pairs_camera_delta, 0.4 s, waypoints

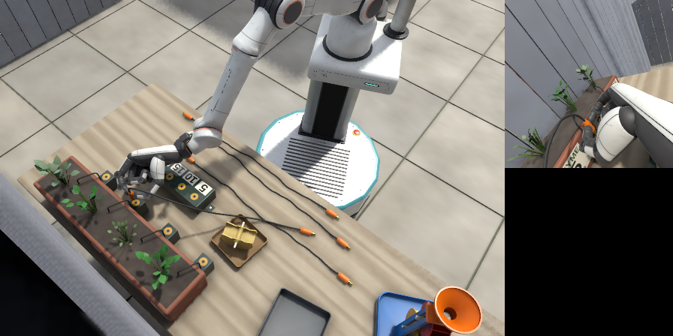R -351 84 1116, -36 92 -15, -93 -33 19, 1, tips 24 50 155, 26 81 157, 9 64 87, -15 62 78, -32 60 71. Base. Camera 1086, 1 -55 -83

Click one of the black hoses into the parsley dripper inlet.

position x=+0 y=+6 z=+7 grip=-1 thumb thumb_x=+2 thumb_y=+11 thumb_z=-5 index index_x=+2 index_y=-12 index_z=-6 middle middle_x=+0 middle_y=+0 middle_z=+0 ring ring_x=+0 ring_y=+0 ring_z=+1 little little_x=+1 little_y=-1 little_z=+1 | base forward=+0 left=+0 turn_left=+0.0
